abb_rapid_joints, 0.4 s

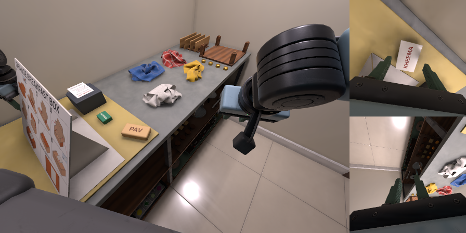R joints 153 27 -108 123 85 -74 96, 472 -80 1027, 50 0 -87, 0 100 0, 30. L joints 113 68 -83 41 87 -90 -118, 481 715 895, 0 0 -100, 100 -1 0, 76. Torso joints 383. Base. Head 13 47. Camera 200 18 1285, 66 16 -73, 23 -97 0
T_ROB_R: MoveAbsJ [153.4,27.0,-108.0,123.3,84.7,-74.4,96.2], vmax, fine, tool0;
T_ROB_R: g_MoveTo 30.3;
T_ROB_L: MoveAbsJ [113.5,68.0,-82.5,41.4,86.7,-90.0,-117.6], vmax, fine, tool0;
T_ROB_L: g_MoveTo 75.7;
Set_torso [383.3];
Set_base [0.0,0.0,0.0];
Set_head [13.3,47.0];

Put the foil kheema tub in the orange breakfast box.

T_ROB_L: MoveAbsJ [109.8,67.3,-82.1,40.3,88.0,-87.0,-119.3], vmax, fine, tool0;
T_ROB_L: g_MoveTo 75.3;
Set_base [-0.1,0.0,0.0];
